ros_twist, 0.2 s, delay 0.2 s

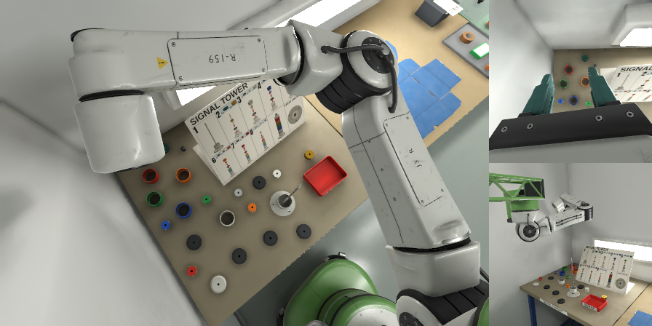R 901 152 437, 58 2 -81, 4 -100 0, 55. Base. Camera 602 138 860, 22 -25 -94, -70 -72 2

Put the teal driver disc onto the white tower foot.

twist: {linear: {x: -0.001, y: -0.004, z: -0.104}, angular: {x: 0.00, y: 0.00, z: 0.00}}
gripper: {position: 0.055}
cmd_vel: {linear: {x: 0.000, y: 0.000}, angular: {z: 0.00}}
